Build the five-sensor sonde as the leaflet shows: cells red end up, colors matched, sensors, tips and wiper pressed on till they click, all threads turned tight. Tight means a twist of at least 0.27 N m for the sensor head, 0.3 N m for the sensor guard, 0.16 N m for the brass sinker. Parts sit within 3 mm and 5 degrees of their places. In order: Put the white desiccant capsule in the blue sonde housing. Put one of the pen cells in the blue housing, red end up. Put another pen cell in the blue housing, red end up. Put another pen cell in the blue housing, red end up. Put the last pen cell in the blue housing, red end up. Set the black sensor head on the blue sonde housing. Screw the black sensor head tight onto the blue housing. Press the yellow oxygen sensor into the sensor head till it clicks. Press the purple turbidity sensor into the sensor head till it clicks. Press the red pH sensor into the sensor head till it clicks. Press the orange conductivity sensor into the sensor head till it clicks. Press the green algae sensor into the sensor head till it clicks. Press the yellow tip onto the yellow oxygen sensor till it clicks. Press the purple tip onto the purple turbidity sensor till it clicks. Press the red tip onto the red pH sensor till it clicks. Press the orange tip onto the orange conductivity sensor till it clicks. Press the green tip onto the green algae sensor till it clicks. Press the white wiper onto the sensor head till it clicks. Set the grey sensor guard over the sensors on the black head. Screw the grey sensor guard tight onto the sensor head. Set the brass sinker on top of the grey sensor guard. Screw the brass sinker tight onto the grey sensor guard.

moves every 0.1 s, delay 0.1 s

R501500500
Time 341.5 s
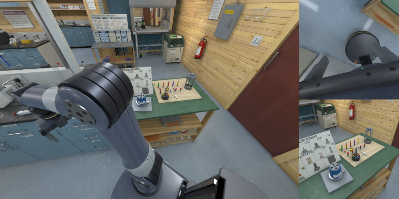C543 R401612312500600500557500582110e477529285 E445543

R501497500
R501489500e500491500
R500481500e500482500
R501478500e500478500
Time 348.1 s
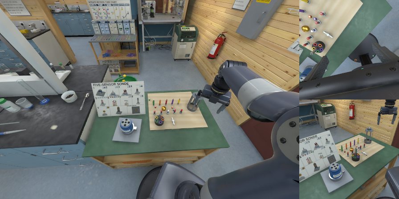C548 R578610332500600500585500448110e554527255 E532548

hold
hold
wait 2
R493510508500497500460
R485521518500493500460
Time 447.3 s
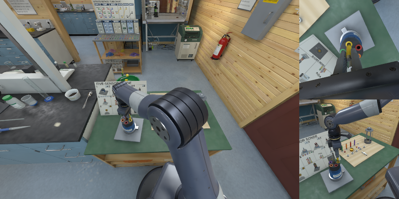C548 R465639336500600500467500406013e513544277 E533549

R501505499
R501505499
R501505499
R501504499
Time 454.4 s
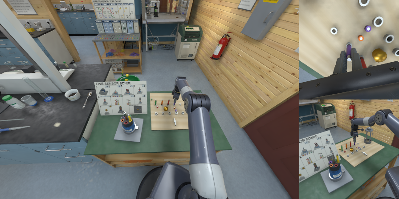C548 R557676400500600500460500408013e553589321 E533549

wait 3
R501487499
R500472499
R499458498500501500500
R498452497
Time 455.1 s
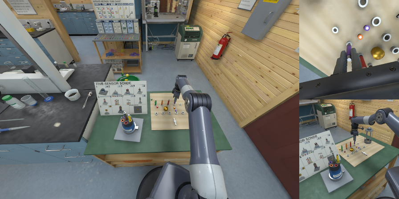C548 R557670400500600500460500408013e553586320 E533549

R497446497500501500500
R495445496500502500500
R492445495
R489445493500501500500
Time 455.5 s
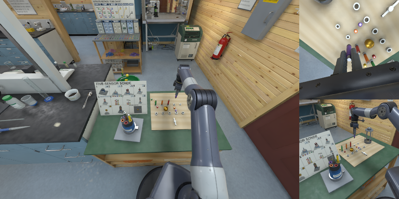C548 R555648399500600500458500409013e552576316 E533549

R484447490500501500500
R478450487500502500500
R472457484
R466464480500501500500
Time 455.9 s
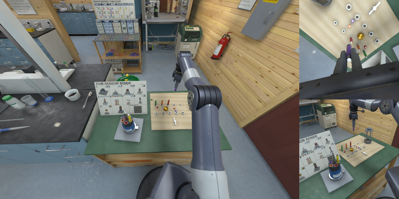C548 R548625395500600500457500410013e549567311 E533549

R459476477500501500500
R454487474500501500500
R452498473500502500500
R453505473
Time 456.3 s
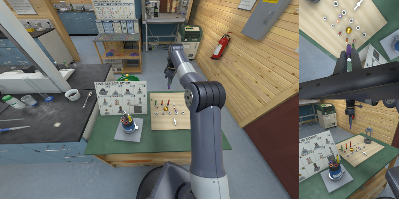C548 R531614386500600500455500411013e541556302 E533549

R454508474
R453509473500501500500
R452510473
R452510473500502501500
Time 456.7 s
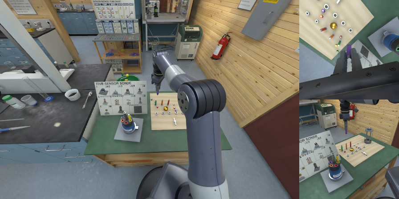C548 R510618375501600500453500412013e532549294 E533549

R453509473
R452509473
R452510474500501500500
R454510474500502500500
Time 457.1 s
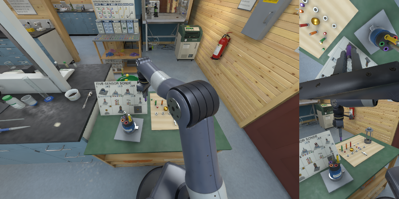C548 R488623363500600500452500412013e523547288 E533549

R454510473
R453510474500501501500
R454512475
R457515476500501500500
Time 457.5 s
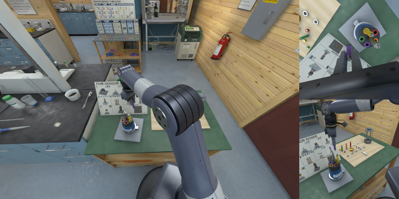C548 R468627352500600500450500414013e514548284 E533549

R472520484500501500500
R486525492
R496517497
R500506499
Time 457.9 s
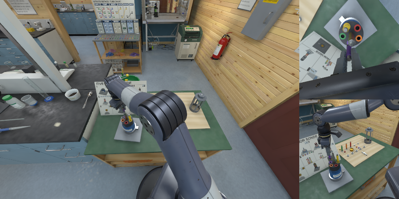C548 R454636345501600500449500414013e507552284 E533549

hold
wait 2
R501499499
R501500499
R501503499
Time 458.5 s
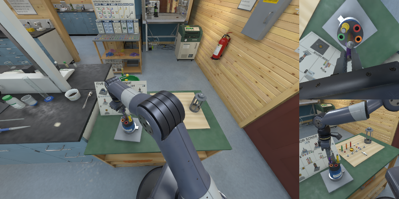C548 R454638344500600500449500414013e506552284 E533549

R502505499
R502505498
R501504499
R501504499
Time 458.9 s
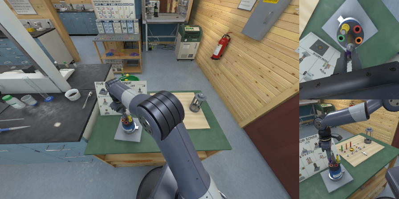C548 R454640344500600500449500414013e506552284 E533549

R501505499
R501505499
R501505499
R501504499
